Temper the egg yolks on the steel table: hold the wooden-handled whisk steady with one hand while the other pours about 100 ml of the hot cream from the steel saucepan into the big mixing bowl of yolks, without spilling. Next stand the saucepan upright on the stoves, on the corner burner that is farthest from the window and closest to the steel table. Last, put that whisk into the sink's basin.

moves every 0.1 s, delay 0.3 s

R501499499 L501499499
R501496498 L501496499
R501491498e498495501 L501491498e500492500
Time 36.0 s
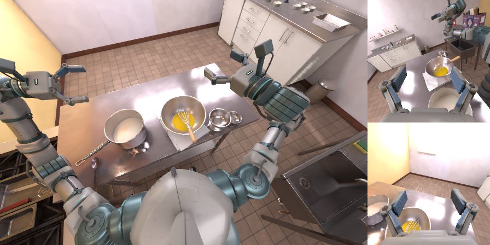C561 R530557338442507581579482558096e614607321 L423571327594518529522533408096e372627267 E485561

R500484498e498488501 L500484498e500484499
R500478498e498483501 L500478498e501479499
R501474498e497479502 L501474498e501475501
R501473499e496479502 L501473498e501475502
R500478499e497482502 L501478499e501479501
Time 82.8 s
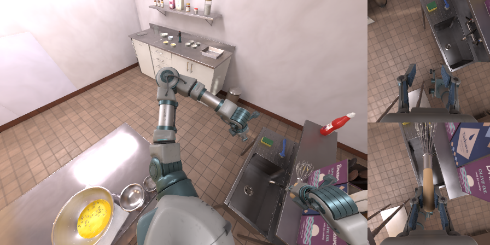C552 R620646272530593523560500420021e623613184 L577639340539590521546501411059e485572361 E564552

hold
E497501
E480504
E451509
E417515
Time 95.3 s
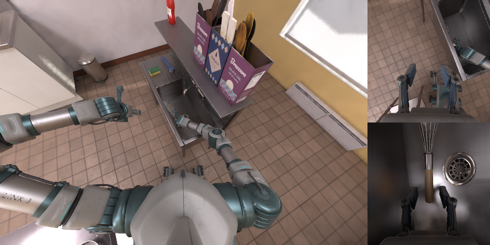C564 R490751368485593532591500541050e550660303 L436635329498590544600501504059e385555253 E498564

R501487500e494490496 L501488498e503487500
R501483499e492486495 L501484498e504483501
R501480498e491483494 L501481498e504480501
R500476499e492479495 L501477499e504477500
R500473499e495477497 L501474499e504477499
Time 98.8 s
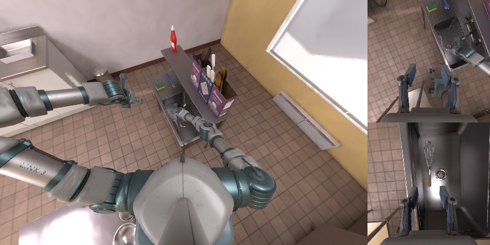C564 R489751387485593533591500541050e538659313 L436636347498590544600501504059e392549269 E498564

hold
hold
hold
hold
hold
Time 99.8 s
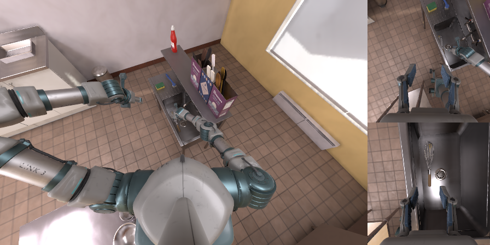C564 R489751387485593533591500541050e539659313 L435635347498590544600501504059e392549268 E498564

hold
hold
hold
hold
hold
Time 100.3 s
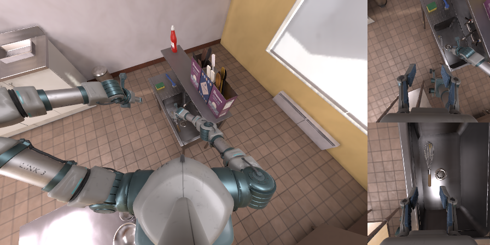C564 R489751387485593533591500541050e539659313 L435635347498590544600501504059e392549268 E498564

hold
hold
hold
hold
hold
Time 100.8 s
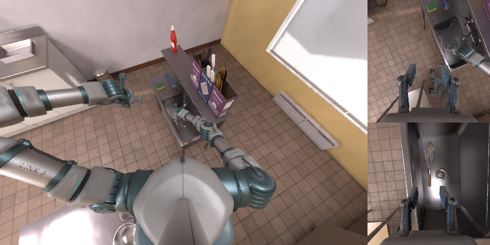C564 R489751387485593533591500541050e539659313 L435635347498590544600501504059e392549268 E498564

done
